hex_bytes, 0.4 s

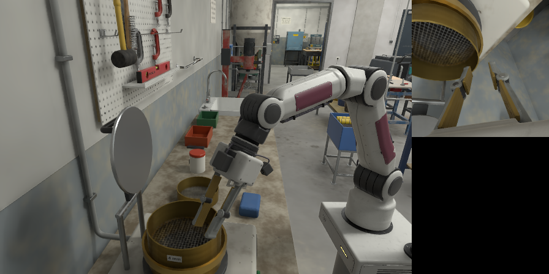R 1 402 490, -43 85 -30, 58 0 -81, 36. Camera 1540, 0 37 93, 100 0 0

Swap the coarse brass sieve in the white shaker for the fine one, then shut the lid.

91F7EE995800800800C06
